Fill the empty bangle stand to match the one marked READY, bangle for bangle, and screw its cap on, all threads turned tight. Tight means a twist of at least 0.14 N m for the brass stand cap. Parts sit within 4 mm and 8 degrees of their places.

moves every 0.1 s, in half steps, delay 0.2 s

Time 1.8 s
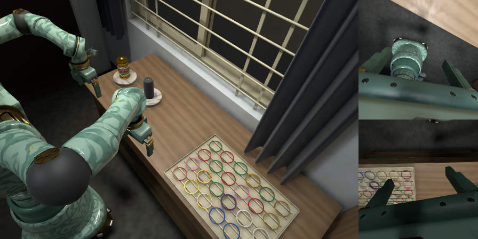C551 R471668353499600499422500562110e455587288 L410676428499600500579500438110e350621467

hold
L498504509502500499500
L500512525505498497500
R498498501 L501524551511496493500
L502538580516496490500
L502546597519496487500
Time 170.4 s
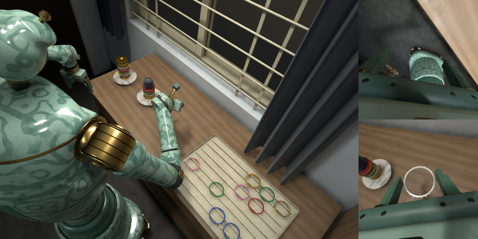C551 R505704439527568568593500463070e501688334 L382707458500600500596500474110e314635441

R426486581501474502500
R426488581501476502500
R429492583501476502500
R431494584501476502500
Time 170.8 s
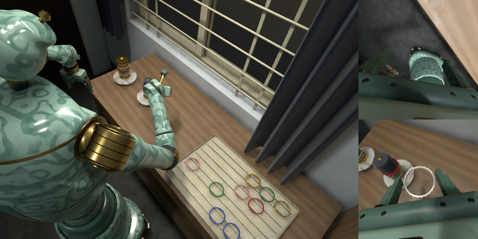C551 R487701460512568572599500484070e497686351 L382707458500600500596500474110e314635441

R435498583502478499500e465466571
R440500578502478499500e463464565
R454502560501484502500e474470550
R473502538501490502500e483478531
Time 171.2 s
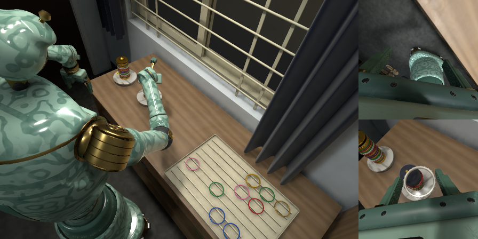C551 R474700476501568573600499499070e491678368 L382707458500600500596500474110e314635441

R488502516
R497498503
hold
hold
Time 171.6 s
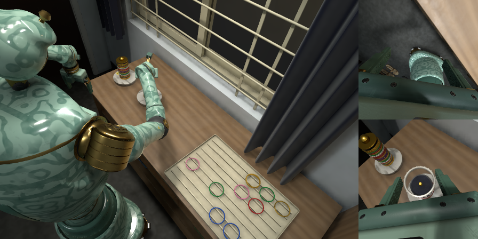C551 R467700486494568573600500508070e486673376 L382707458500600500596500474110e314635441

hold
hold
R501500498
hold
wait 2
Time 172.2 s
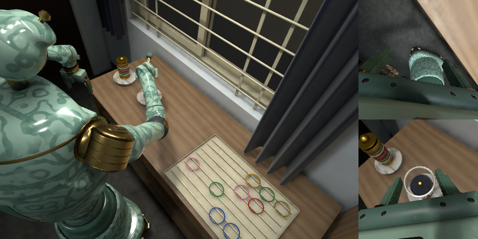C551 R467701486494568573600500508070e487673376 L382707458500600500596500474110e314635441

R499512498
R501524496
R501526496
R501522498
R499520498
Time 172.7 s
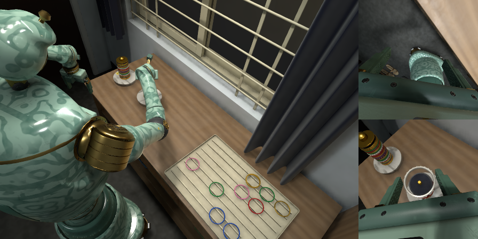C551 R467703485494568573600500508070e486674375 L382707458500600500596500474110e314635441

R499520498
R499528498
R500536500
R500536500
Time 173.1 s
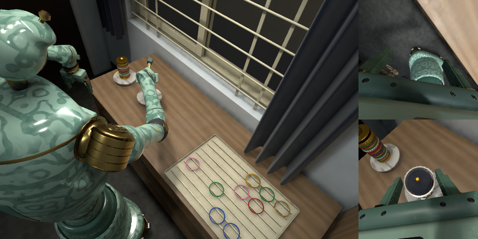C551 R467708485494568573600500508070e486675375 L382707458500600500596500474110e314635441

R499528498500500500514
R499516498
hold
hold
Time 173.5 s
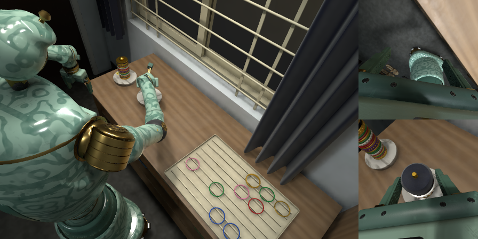C551 R467716485494568573600500508076e485676374 L382707458500600500596500474110e314635441

R501496496
R502490485
R503480470
R505466447e523528455
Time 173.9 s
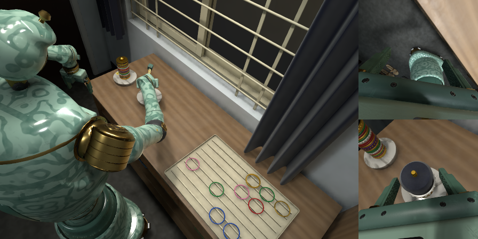C551 R467717485494568573600500508084e485676374 L382707458500600500596500474110e314635441

R511458425500500500497e531534438
R527468412500506500500e535534427
R543486410500516500500e529532422
R553504412500526500500e518534419
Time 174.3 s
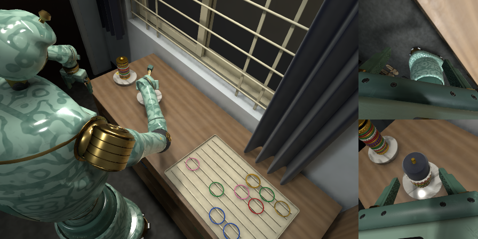C551 R468710474494568573600500508082e490682364 L382707458500600500596500474110e314635441

R560514414500534500500e505532418
R562518413500536500500e498528420
R564518413500538500500e494524421
R564518413498538501500e490520424
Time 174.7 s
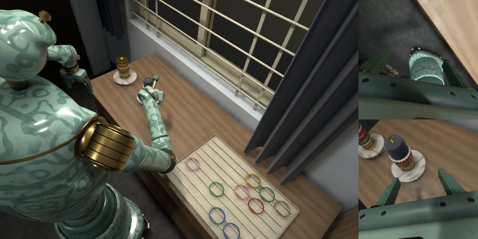C551 R479709454507568573600500490081e494689346 L382707458500600500596500474110e314635441

R564518411498538499500
R564518411499538498500
R562516412499538498500
R562516412500538500500
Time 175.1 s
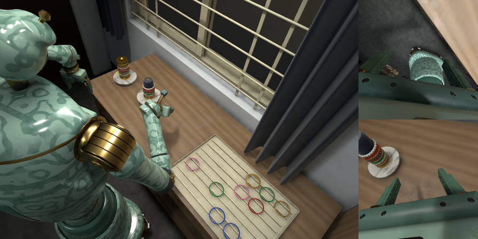C551 R491712438524568569594501467081e493693329 L382707458500600500596500474110e314635441

R564518411500538500500e479504435
R564518411499538498500
R562518412499540498500
R564518411498540501500
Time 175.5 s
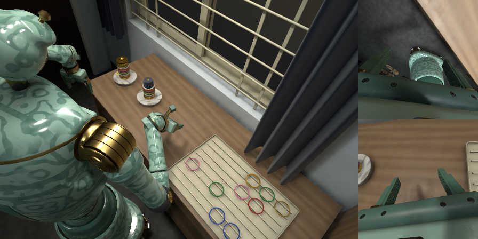C551 R506716416544568558579501439081e490694314 L382707458500600500596500474110e314635441

R563518409498538501500
R561518410499538498500
R561516410499538498500
R561516410499538498500
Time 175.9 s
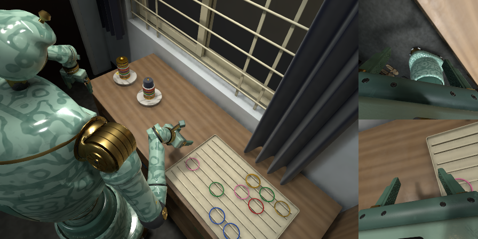C551 R519720397559569543559501419081e486693301 L382707458500600500596500474110e314635441

R561518410498538501500
R561518410498538501500
R561516408499538498500e476496477
R561516408499538498500
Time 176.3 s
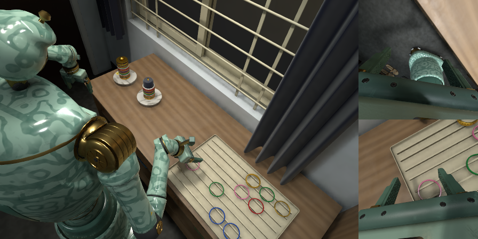C551 R531723380568568528538501407081e483691292 L382707458500600500596500474110e314635441

R559518408498538501500
R557518411498538501500
R555516417500536500500
R541512436500528500500
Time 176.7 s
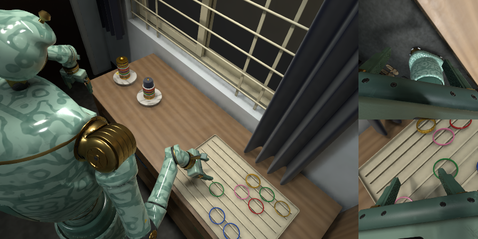C551 R546727358573568506507500400081e479689287 L382707458500600500596500474110e314635441

R524508459498518501500
R511504479
hold
hold
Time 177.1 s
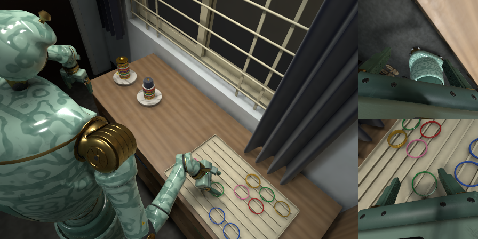C551 R555730344572568491487500401081e478689287 L382707458500600500596500474110e314635441

hold
hold
hold
R501500502
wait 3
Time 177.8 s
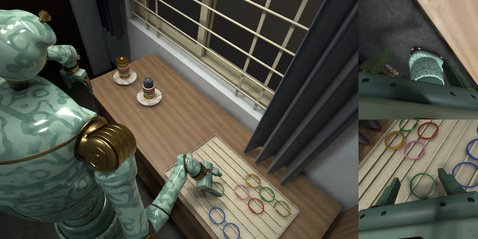C551 R555730343572568490486500401081e478689287 L382707458500600500596500474110e314635441

R498508499
R497518497
R499530496
R499538498
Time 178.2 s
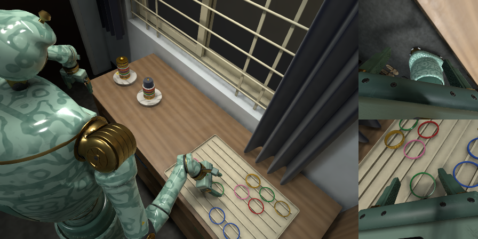C551 R555732343572568490486500401081e478689287 L382707458500600500596500474110e314635441

R499532498
R498522499
R498514501
R500508500
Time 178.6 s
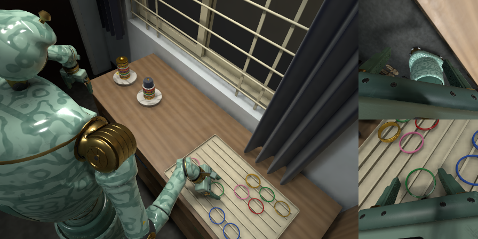C551 R555739343572568490486500401081e478689287 L382707458500600500596500474110e314635441

hold
hold
R499498498500500500484
hold
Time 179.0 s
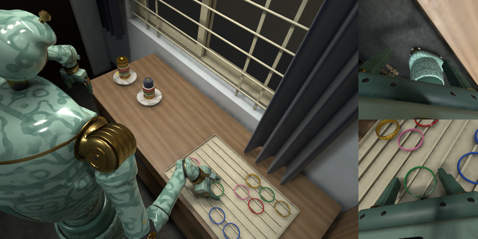C551 R555740343572568490486500401081e479690288 L382707458500600500596500474110e314635441

R500500500
R500500500502500499497
R500496500
R500484500500496500500
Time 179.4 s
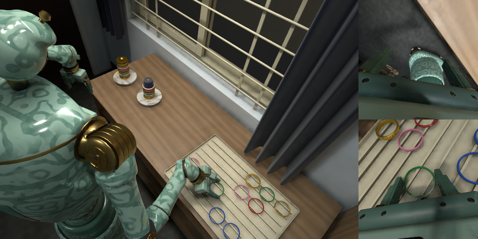C551 R555740343572568490486500401067e479690288 L382707458500600500596500474110e314635441

R499466504500490500500
R492444523500482500500
R483428546500474500500
R476436573500470500500
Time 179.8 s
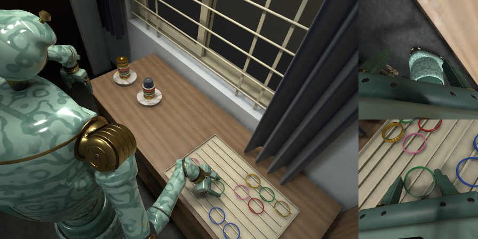C551 R554735344573568494492500400067e479688285 L382707458500600500596500474110e314635441

R470448592500468500500
R470454599499468498500
R468456597500468500500
R464458598500468500500
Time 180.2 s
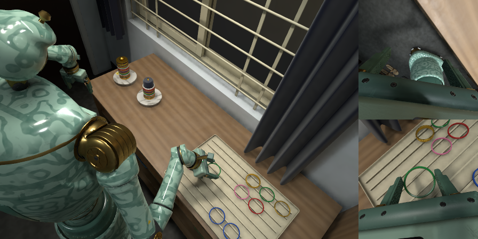C551 R549722361572568511515500401067e483687286 L382707458500600500596500474110e314635441

R458460600500468500500
R454464599500466500500
R451468598502466501500e515512556
R447470597502468501500e510512562
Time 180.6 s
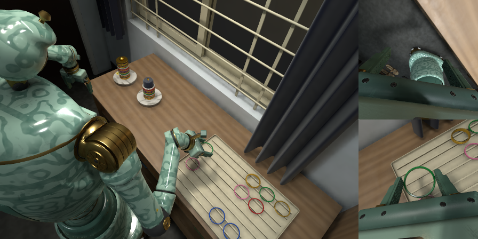C551 R540713383568568527538499408067e489690297 L382707458500600500596500474110e314635441

R442474596500468500500e512508563
R437480593500466500500e510506562
R433484592502466501500
R431486590502468501500
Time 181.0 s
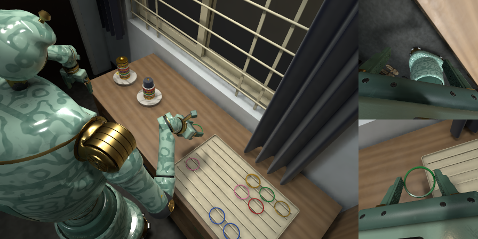C551 R528707404559568543560499420067e492693310 L382707458500600500596500474110e314635441

R430488589500468500500
R428490589500466500500
R428490589501466502500
R428490587501468502500e494492566
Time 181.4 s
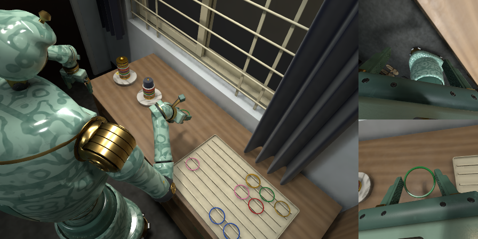C551 R513704424547568556578499437067e494693324 L382707458500600500596500474110e314635441

R426488588502468501500e491490567
R426488588502468501500e495486567
R428490587501466502500e495480569
R430492589501466502500e496476571
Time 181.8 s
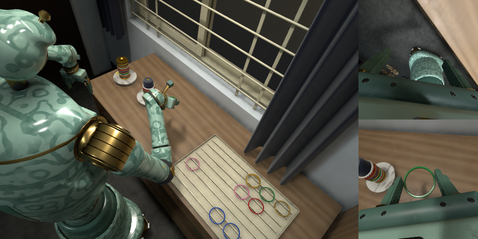C551 R498702444532568566590499457067e493691339 L382707458500600500596500474110e314635441

R430492589501468502500e494472572
R430494589501468502500e490468573
R433496590501468502500e488462571
R436500587501468502500e485456570
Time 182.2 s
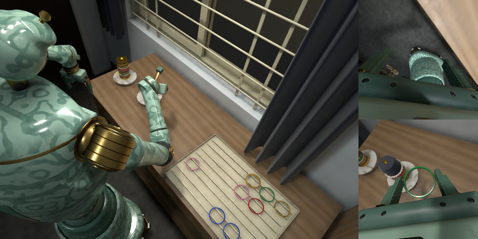C551 R483700463514568571598499481067e492686355 L382707458500600500596500474110e314635441

R441500582502470501500e482454567
R457500563502478501500e483464552
R473502540501486502500
R486502518500492500500
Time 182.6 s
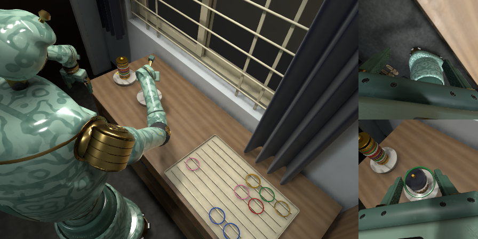C551 R471700480499568573600500501067e488677371 L382707458500600500596500474110e314635441

hold
hold
hold
hold
hold
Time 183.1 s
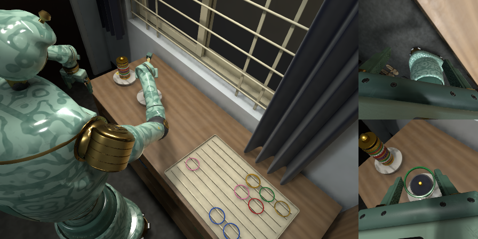C551 R467701486494568573600500508067e487673376 L382707458500600500596500474110e314635441

R500510500
R500524500
R499530498
R499528498
R501522498
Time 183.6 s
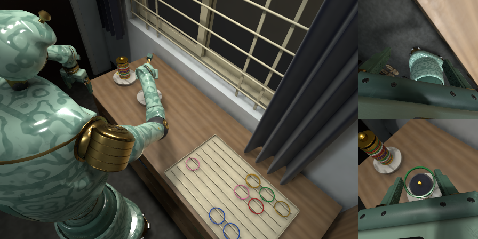C551 R467703486494568573600500508067e486674376 L382707458500600500596500474110e314635441

R499518498
R499522498
R500528500
R500530500
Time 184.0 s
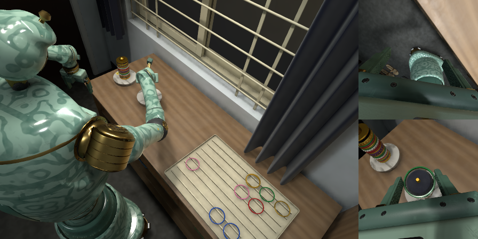C551 R467709486494568573600500508067e486675375 L382707458500600500596500474110e314635441

R499526498500500500514
R499516498
hold
hold
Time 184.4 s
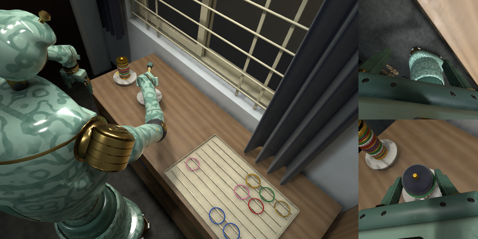C551 R467715486494568573600500508079e485675375 L382707458500600500596500474110e314635441

R501496498
R502488485
R504478468
R508464444
